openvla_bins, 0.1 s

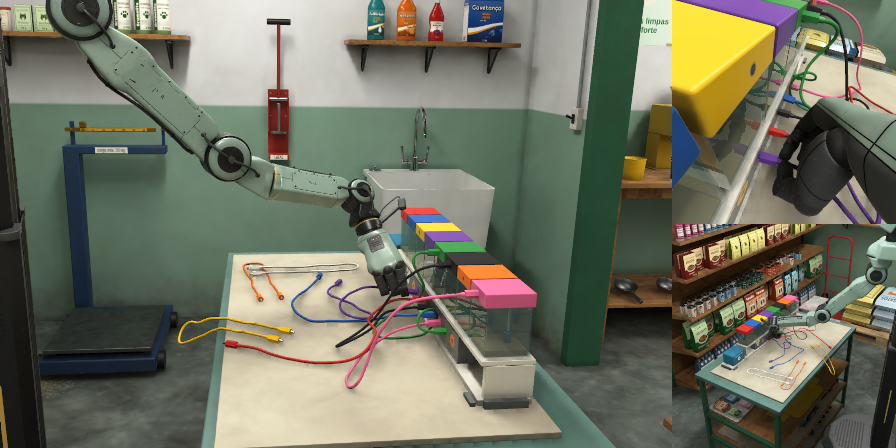R 161 166 1584, 37 87 34, 7 34 -94, 0, tips 20 43 129, 25 63 131, 8 53 85, -14 49 76. Base. Camera 595, 2 -97 -24

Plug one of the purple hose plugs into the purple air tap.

124 130 127 128 128 128 0 128 129 127 128 127 127 128 128 128 128 128 128 128 128 128
